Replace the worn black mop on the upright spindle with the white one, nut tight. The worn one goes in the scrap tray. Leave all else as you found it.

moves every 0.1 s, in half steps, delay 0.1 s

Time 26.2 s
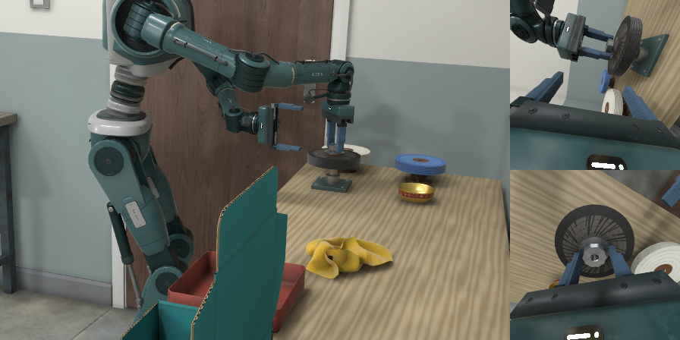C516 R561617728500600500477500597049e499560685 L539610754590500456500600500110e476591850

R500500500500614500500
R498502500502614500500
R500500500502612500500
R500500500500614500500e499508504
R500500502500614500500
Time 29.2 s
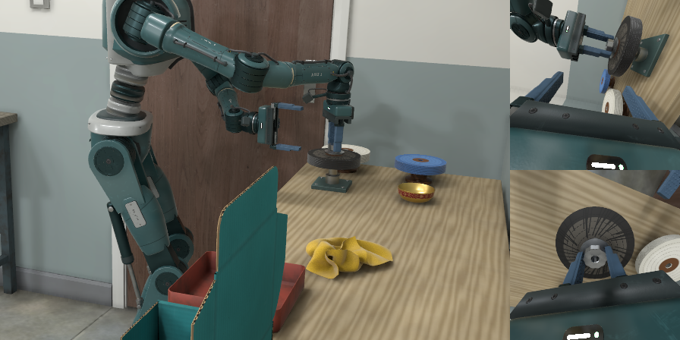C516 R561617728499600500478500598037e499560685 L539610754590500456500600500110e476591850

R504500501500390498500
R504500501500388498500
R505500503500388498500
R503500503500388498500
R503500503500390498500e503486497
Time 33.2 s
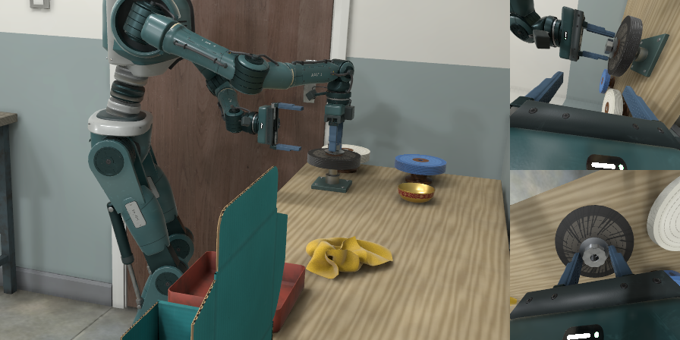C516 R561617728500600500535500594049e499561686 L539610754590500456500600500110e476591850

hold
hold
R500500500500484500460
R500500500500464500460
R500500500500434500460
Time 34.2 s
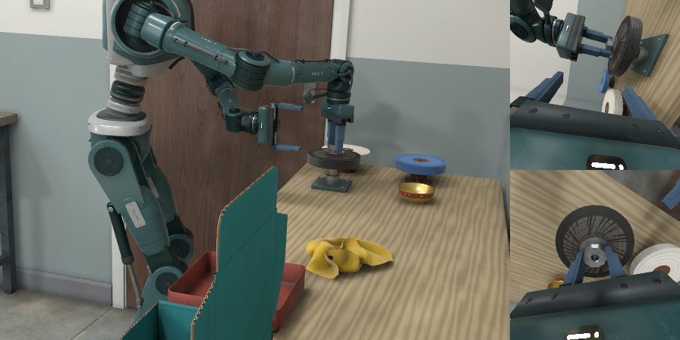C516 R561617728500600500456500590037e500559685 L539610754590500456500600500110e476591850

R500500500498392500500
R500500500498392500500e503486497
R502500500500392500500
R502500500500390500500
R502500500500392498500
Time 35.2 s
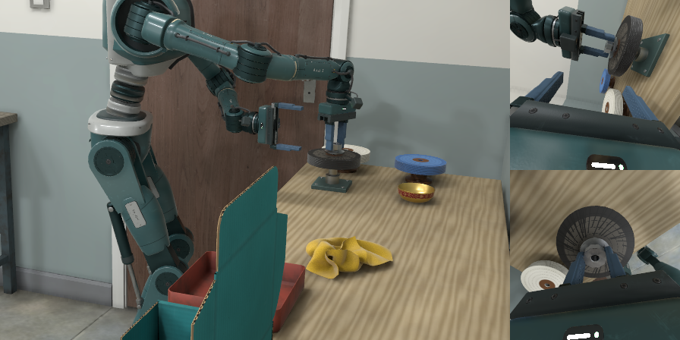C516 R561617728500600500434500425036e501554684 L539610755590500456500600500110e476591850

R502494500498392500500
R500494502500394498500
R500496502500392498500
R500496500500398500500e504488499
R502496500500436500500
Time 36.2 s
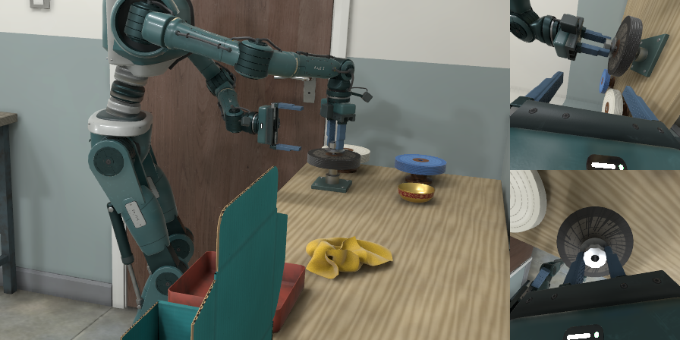C516 R561616728500600500544500410036e501551684 L539610754590500456500600500110e476591850

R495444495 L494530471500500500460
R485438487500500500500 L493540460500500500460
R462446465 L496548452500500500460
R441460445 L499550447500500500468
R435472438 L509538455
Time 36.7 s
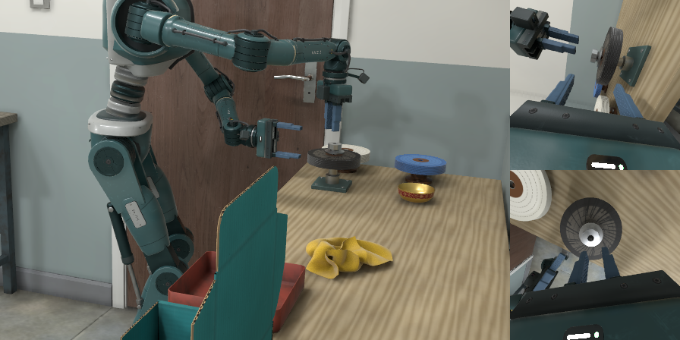C516 R556602723501600500544500410021e500546677 L539619745590499456500600500069e475595841

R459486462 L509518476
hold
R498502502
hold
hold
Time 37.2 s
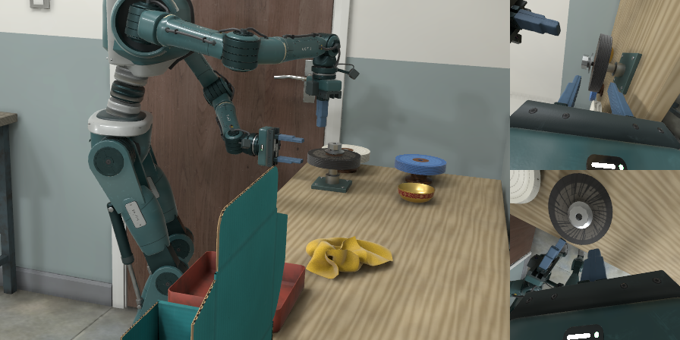C516 R549599717500600500544500410000e493545666 L540623740590500456500600500050e474597833

R505502503500506500540 L500500500
R510506510500514500540
R516510515500522500540
R521512520500530500540
R523512522500534500538
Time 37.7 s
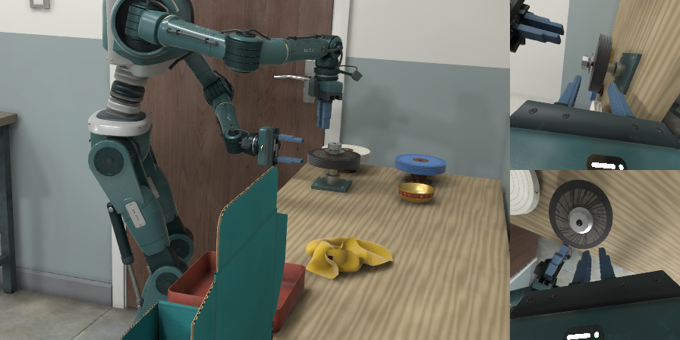C516 R551600718500600500535500406016e495546668 L540623740590500456500600500050e474597833

R525512523500534500500
R525512523500536500500
R525514523500536500500
R524514524500536498500
R523516522500536498500
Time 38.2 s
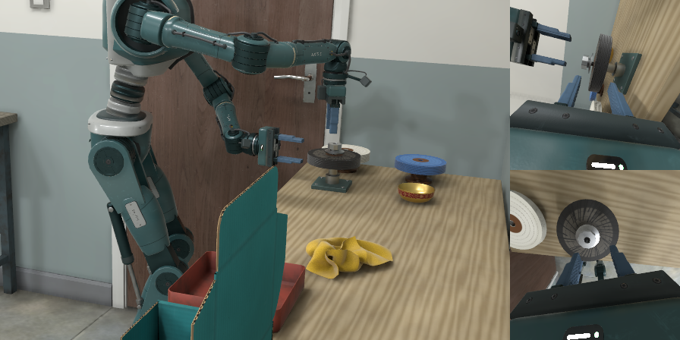C516 R558604725500600500501500400054e499548677 L540623740590500456500600500050e474597833

R518526517500534500500
R510536510502532500500
R503542503500528500500
R500540500500526500500
R500536500500522500500
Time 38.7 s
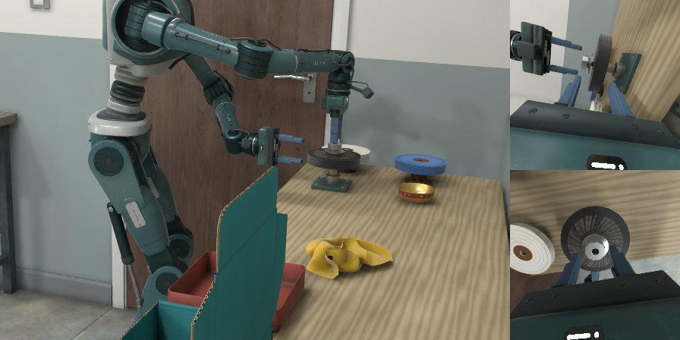C516 R561612728500600500472500404054e501552683 L540623740590500456500600500050e474597833

R500526500500516498500
R500514500500508498500
hold
hold
R500500500500500500460
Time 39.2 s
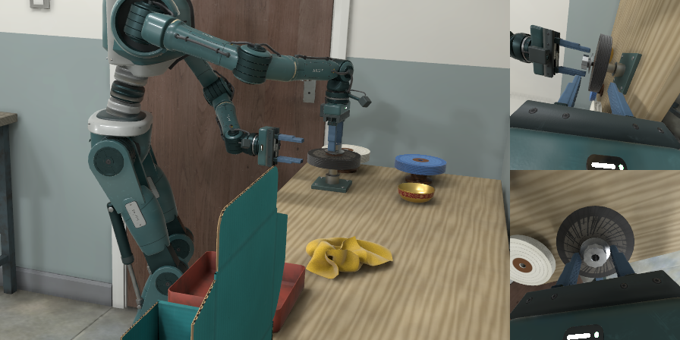C516 R561616728500600500462500407054e501554684 L540623740590500456500600500050e474597833

R500500500500500500460
R500500500500500500460
R500500500500500500460
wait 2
R500500500500498500500
R500498500500484500500
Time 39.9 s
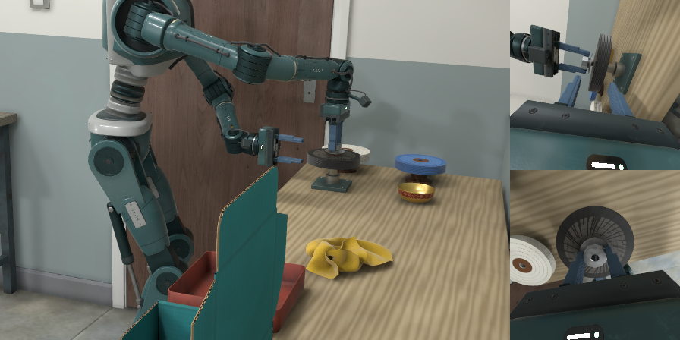C516 R561616728500600500462500407037e501554684 L540623740590500456500600500050e474597833

R500496500500466500500e504490499
R500496500500442500500
R500494500500422500500
R500494500500414500500
R500494500500416500500
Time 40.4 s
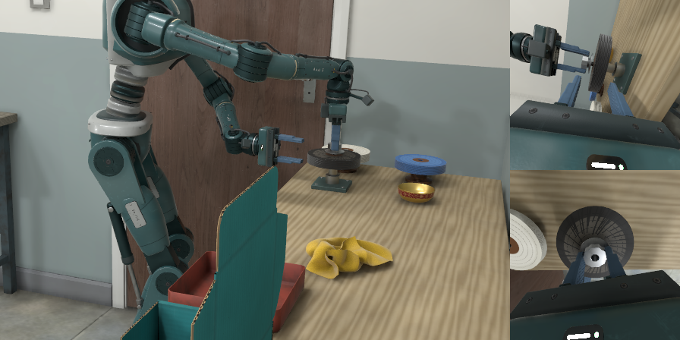C516 R561616728500600500498500400036e501553683 L540623740590500456500600500050e474597833

R500494500500442500500
hold
hold
hold
R500500500
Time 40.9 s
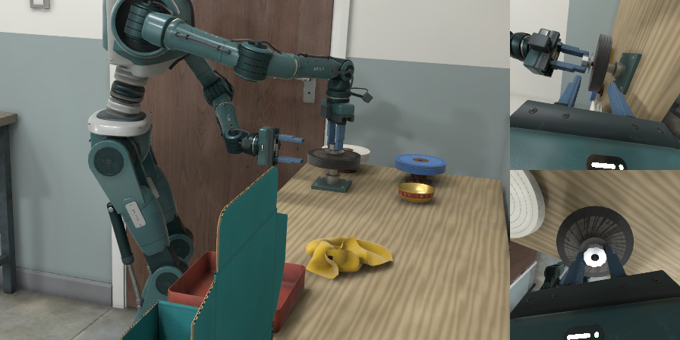C516 R561616728500600500537500407037e501553683 L540623740590500456500600500050e474597833

hold
hold
hold
R500498500500544500512
R500498500500588500500
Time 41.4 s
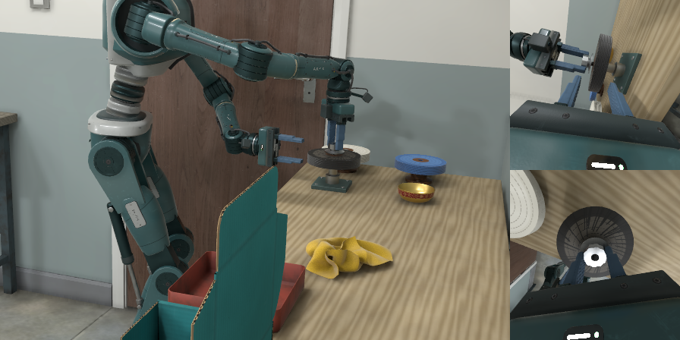C516 R561616728500600500537500407037e501553683 L540623740590500456500600500050e474597833

R500498500500608500500
R498502500500610500500
R500502500500610500500e498504500
R500502500500610500500
R500500500500610500500
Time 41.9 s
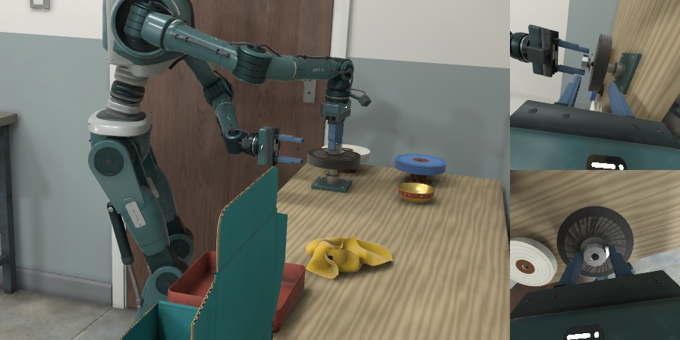C516 R561616728500600500459500409049e501555684 L540623740590500456500600500050e474597833

R498502500502610500500
R500502500502610500500
R500502500500610500500e498504502
R500502500500610500500
R500500500500610500500
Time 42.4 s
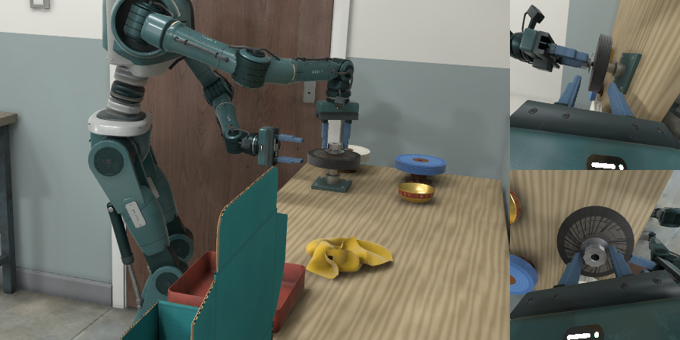C516 R561616728500600500400500495049e500557684 L540623740590500456500600500050e474597833

R498502500502610502500
R500502500502602500500
R500502500500566500500
R500500500
R500500500500504500500
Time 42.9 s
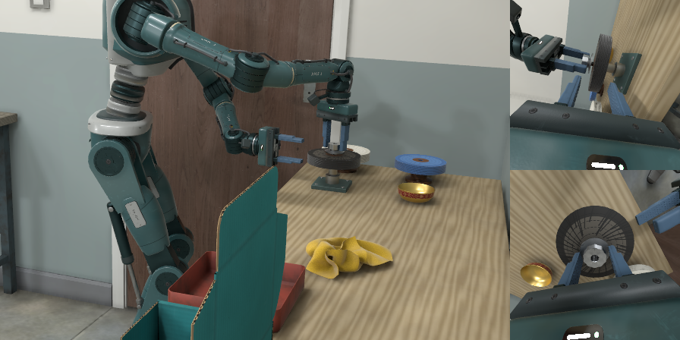C516 R561616728500600500432500573049e499560685 L540623740590500456500600500050e474597833

hold
hold
R500500500500484500460
R500500500500464500460
R502498500500434500460e503486495
R500498500500410500462
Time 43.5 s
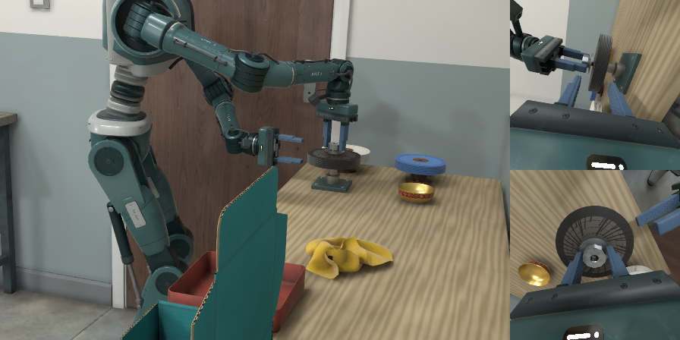C516 R561616728500600500425500566038e499560685 L540623740590500456500600500050e474597833

R500498500498398500500
R500498500498396500500
R500498500500394500500
R500498500500394500500
R500498500500394500500
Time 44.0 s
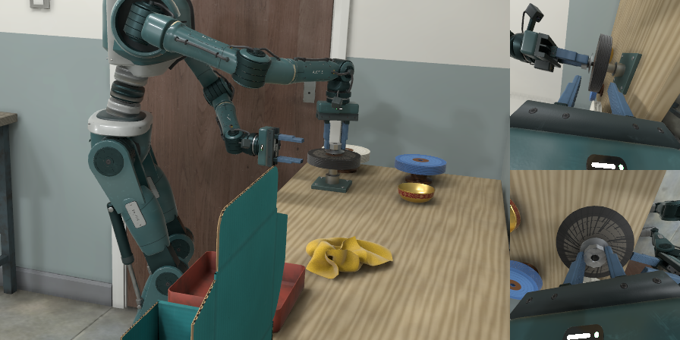C516 R561616728500600500400500493036e500557684 L540623740590500456500600500050e474597833

R500496500500394500500e503486497
R500496500500394500500
R500494500500394498500
R500496500500394498500
R500496500500396500500
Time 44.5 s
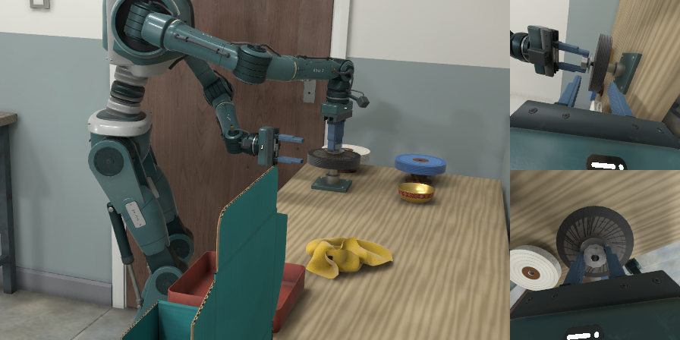C516 R561616728500600500457500410036e501555684 L540623740590500456500600500050e474597833

R500496500498396500500
R500496500498402500500e504484499
R500496500500436500500
hold
hold
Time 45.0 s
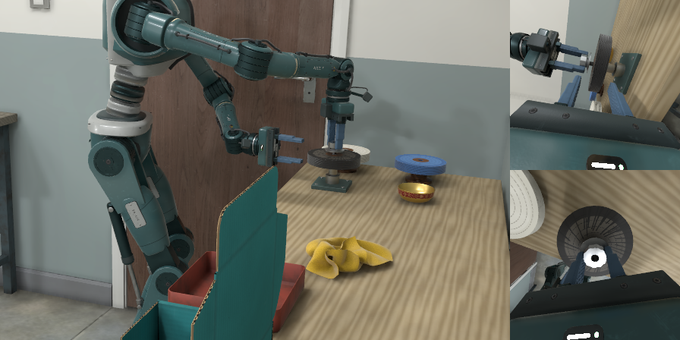C516 R561615728500600500538500408036e501552683 L540623740590500456500600500050e474597833

R500500500500500500500
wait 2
R500480500 L501502496
R498460500 L505506493
R495442497 L510506488
R485438487 L513506485
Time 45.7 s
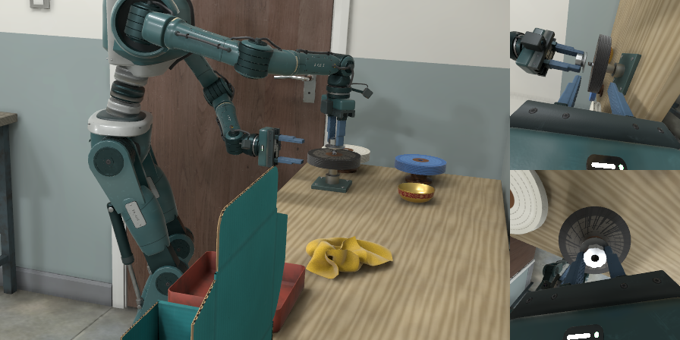C516 R561613728500600500540500408036e501550683 L540623740590500456500600500050e474597832

R466444466 L517504484
R443458445 L518502488
R428468434 L520500489
R424474431 L520500489
R424476431 L520500489
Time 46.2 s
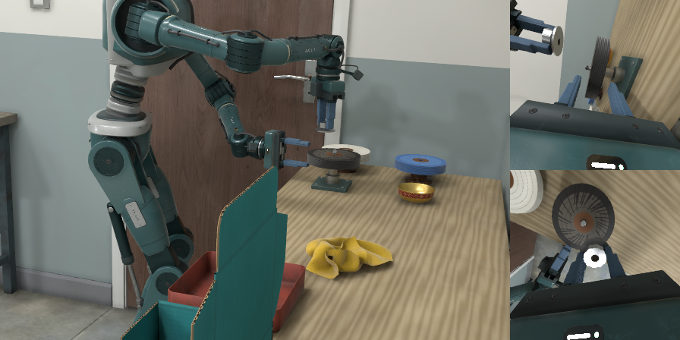C516 R550599718501600500540500408036e494546667 L545624736590500456500600500050e476596827

R424476431 L520500489
R425476430 L521500491
R428478434 L519500492
R444482449 L515500493502500502500
R462488465 L511500494
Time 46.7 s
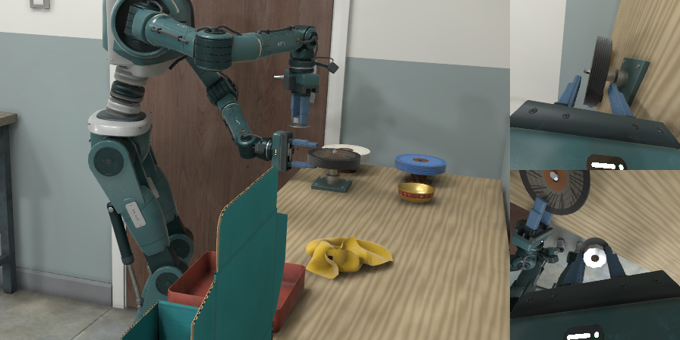C516 R531593700501600500540500408036e476543648 L550625734590500456500600500050e478595823

R480494482 L507500496500500500500
hold
hold
hold
L500500500500500500460
L500500500500500500460
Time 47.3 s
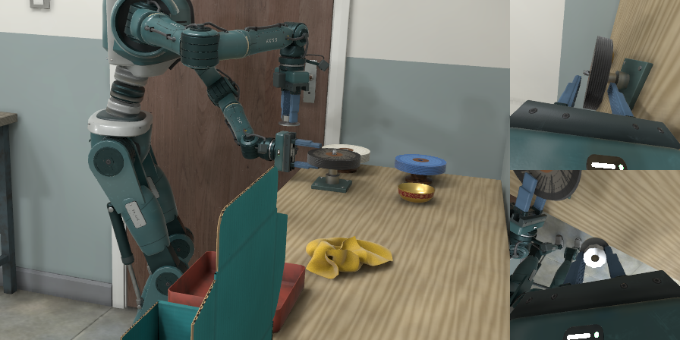C516 R526591695500600500540500408036e471542644 L552624733590500456500600500050e478594822

L500500500500500500460
L500500500500500500460
hold
hold
hold
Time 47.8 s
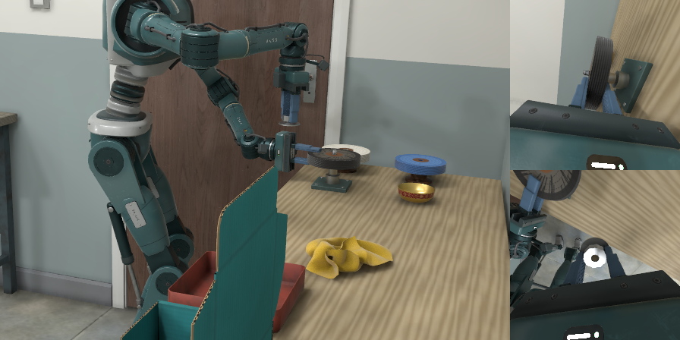C516 R526591695500600500540500408036e471542644 L552625733590500456500600500025e478594822

hold
L498492500
L498478500
L500462500
L500452500
L500446500e514488517
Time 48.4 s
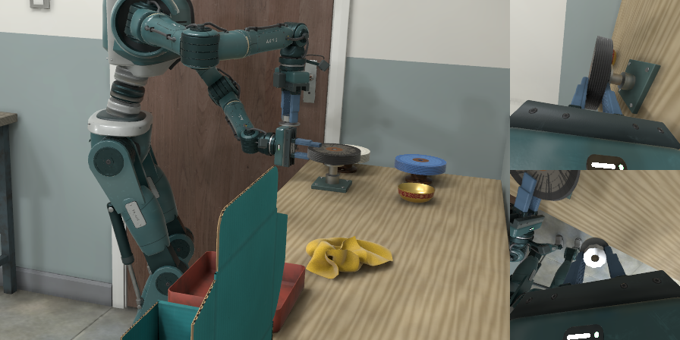C516 R526591695500600500540500408036e471542644 L552620733590501456499600501025e479594823

L500444500e516486517
L498438509e514486528
L494430528e512486545
L490434549e507484562
L488452568e500486576
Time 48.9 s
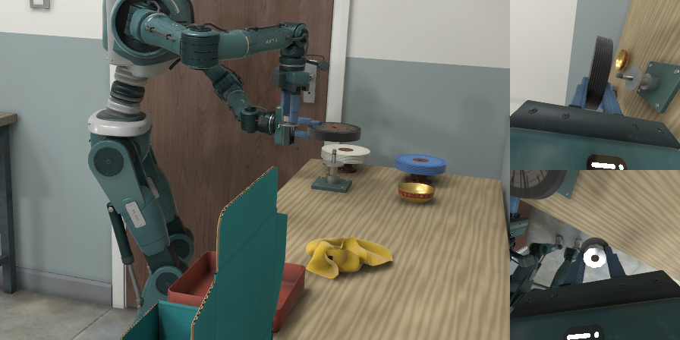C516 R526591695500600500540500408036e471542644 L551606735590501456499600501025e482591831

Re502494502 L488470568
L490480555
L495486532
L497496513
R500500500
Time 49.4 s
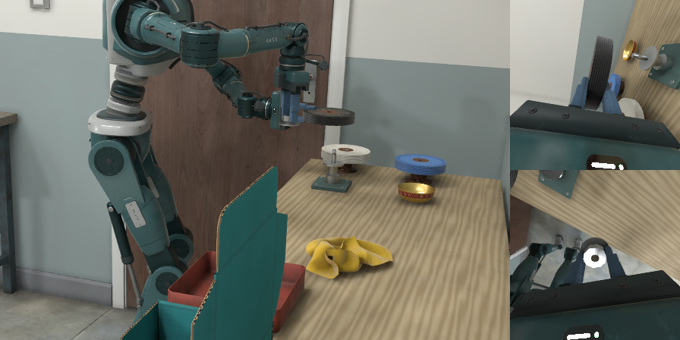C516 R526591695500600500540500408036e471541644 L548597750590501456499600501025e481587846

L500500500
hold
B500499499
B501497496
B503493491
B504489486
L500500498500500498500 B505486481
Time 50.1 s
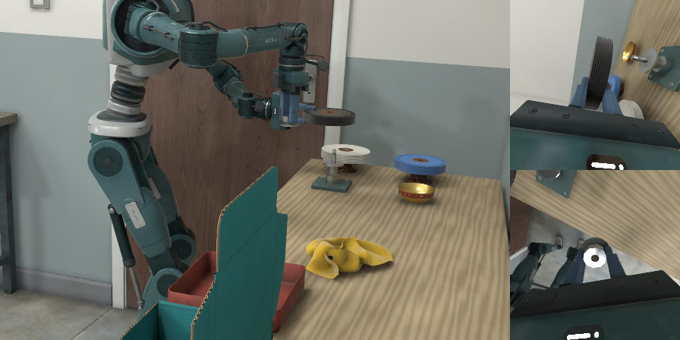C516 R525591693500600500539500408036e470541642 L549598747589501455500600500025e483587844

B506482477
B507479473
B508476469
B509473465
B510470461
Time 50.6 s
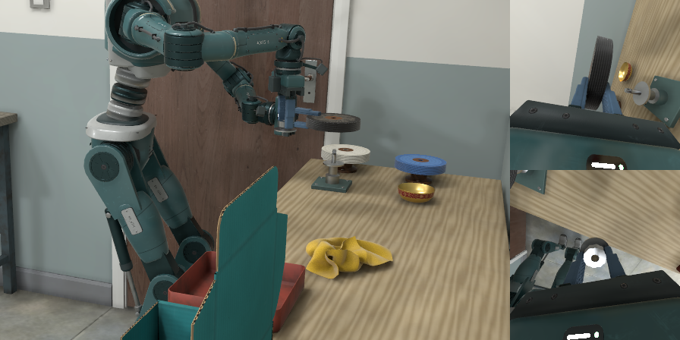C516 R522591673500600500531500405036e462541628 L549598726585500447500600500025e492588829

B511467458
B512465455
B512463453
B512462451
B512461449
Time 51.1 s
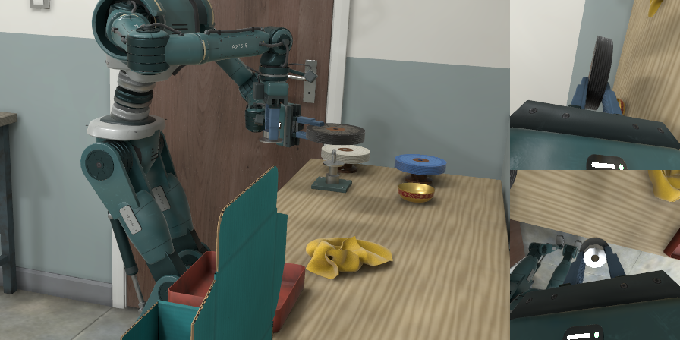C516 R511591640500600500515500401036e445541605 L547598688576500435500600500025e506588798

B513460448
B513459448
B513459448
B513459447
B513460448
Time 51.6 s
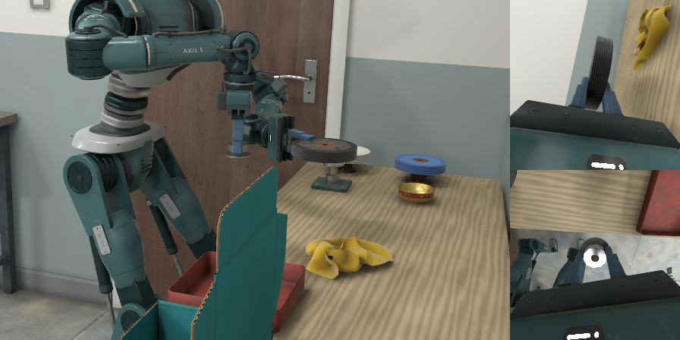C516 R491591604500600500496500400036e419541582 L535598643562500422500600500025e516588760

B513461449
B512462451
B512464453
B511466456
B511468458
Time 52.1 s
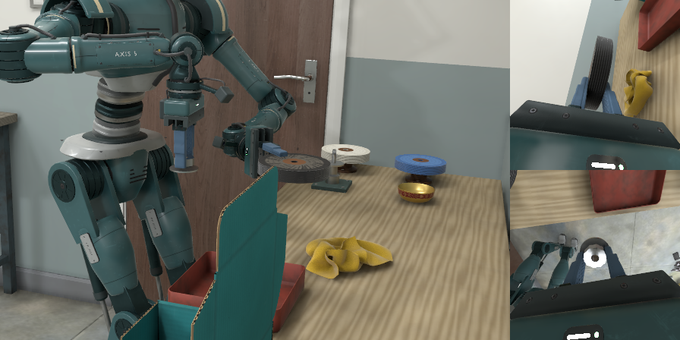C516 R468591575500600500480500402036e391541564 L518598607548500412500600500025e519588721

B510470461
B509472465
B508475469
B507479473
B506483477
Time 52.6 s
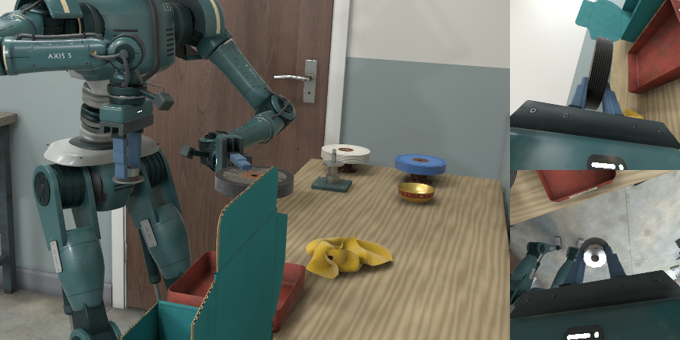C516 R443591552500600500465500406036e368541554 L497598576534500406500600500025e516588692

B505486481
B504489486
B503493491
hold
hold
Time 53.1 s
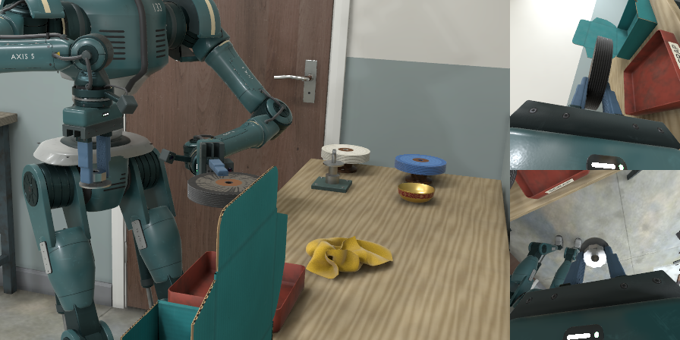C516 R432591544500600500459500409036e357541550 L488598564528500404500600500025e514588679

hold
hold
hold
L505502493507500503500
L509506484515498505500
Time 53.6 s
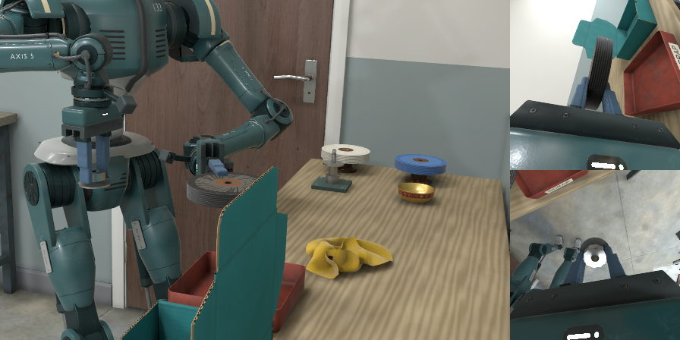C516 R432591544500600500459500409036e357541550 L488598564528500404500600500025e514588679

L514510470524498507500
L516514462531498510500
L520514459535498511500
L518514459537496510500
L520514461537496510500
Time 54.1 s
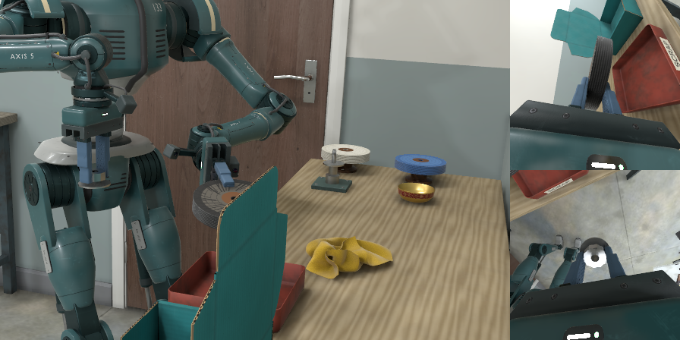C516 R432591544500600500459500409036e357541550 L491601556528525407493597524025e516581671

L518516461537498510500
L520520459536498513500
L518526461533496511500
L514544470524498507500
L508562480513500503500
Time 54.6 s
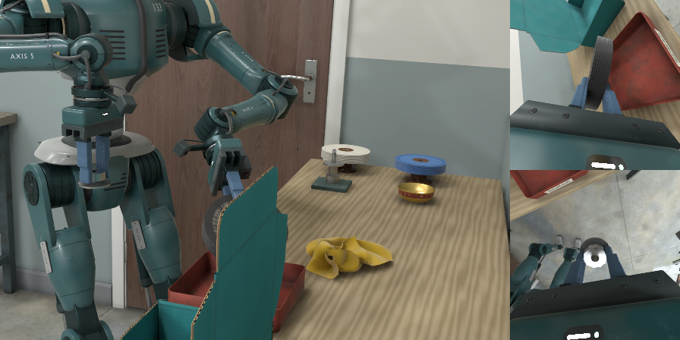C516 R432591544500600500459500409036e357541550 L496607546526557422482582554025e514569656

L506564489
L503552493
L502540498
L500528500
L498516500
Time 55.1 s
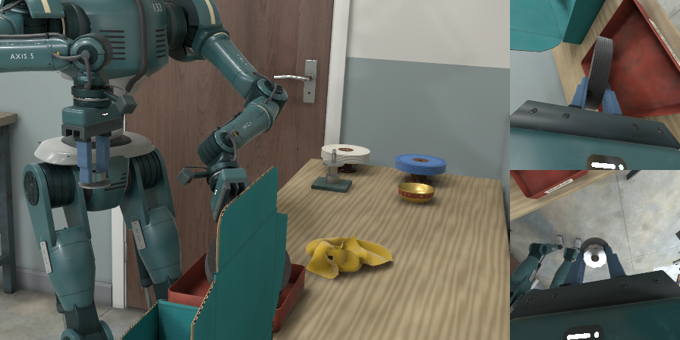C516 R432591544500600500459500409036e357541550 L498621542525562426481579559025e509573653

hold
hold
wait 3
L502496502
hold
hold
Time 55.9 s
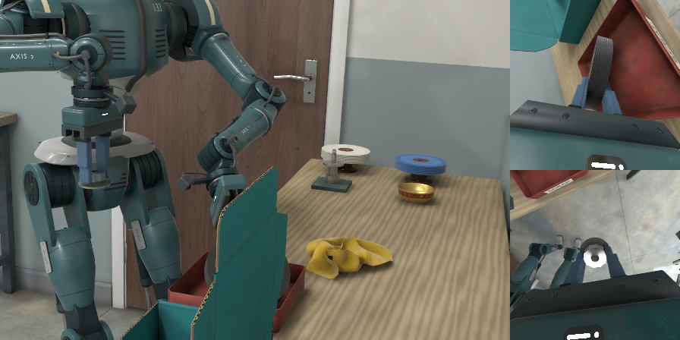C516 R432591544500600500459500409036e357541550 L498623542526562426481579559025e508573653

hold
L500500500500500500540
L500500500500500500540
L500500500500500500540
L500500500500500500535
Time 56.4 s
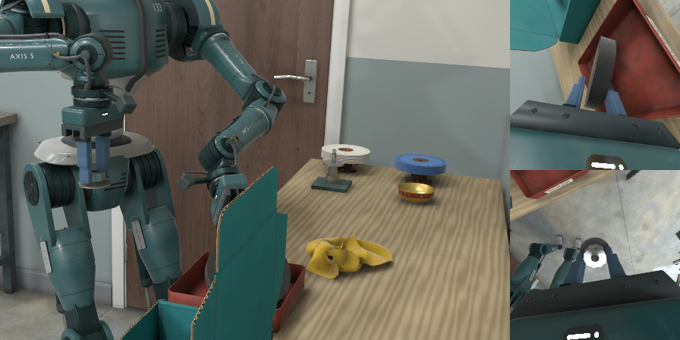C516 R432591544500600500459500409036e357541550 L498623542525562426481578559039e508573653

hold
hold
hold
hold
L497500507
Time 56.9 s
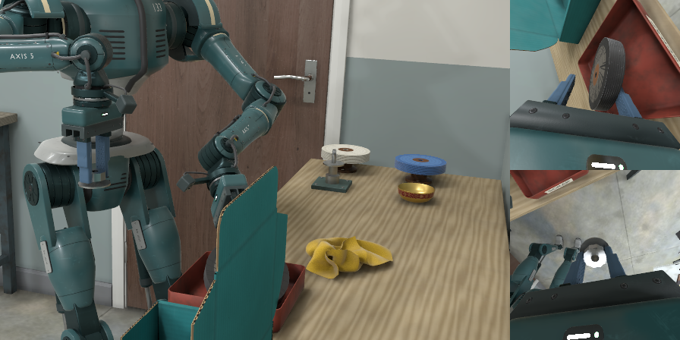C516 R432591544500600500459500409036e357541550 L498623542525562426481578559070e508573653

L492500520e513500514
L489500533
L488498537
L488500537
L488500537
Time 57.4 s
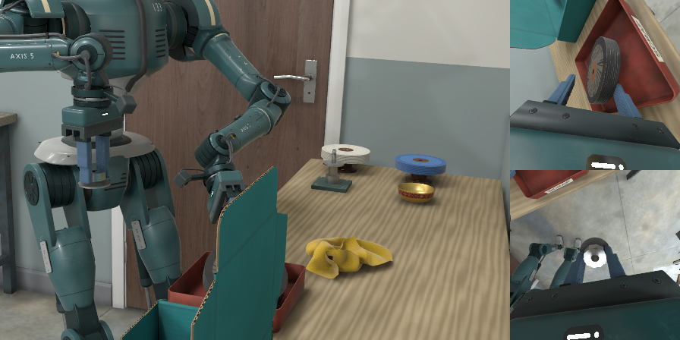C516 R432591544500600500459500409036e357541550 L496623549526562426481578559070e511574657

L486490540
L487472542
L492450547498498500500
L495430554496498499500
L514432566491498496500
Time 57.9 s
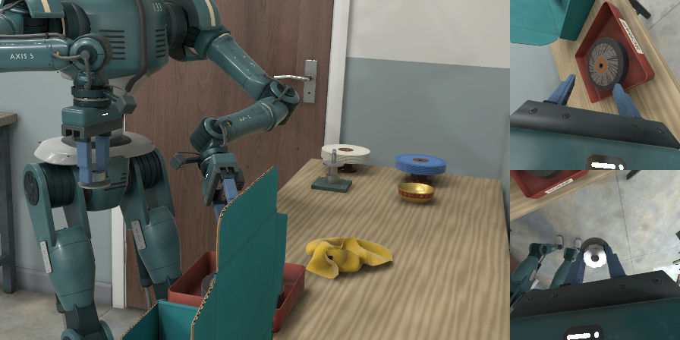C516 R432591544500600500459500409036e357541550 L493615560526561425480579558070e517575664

L541454577482496492500e548492580
L563478582477494491500
L569490583475494489500
L571492583475494489500
L571492583473494489500
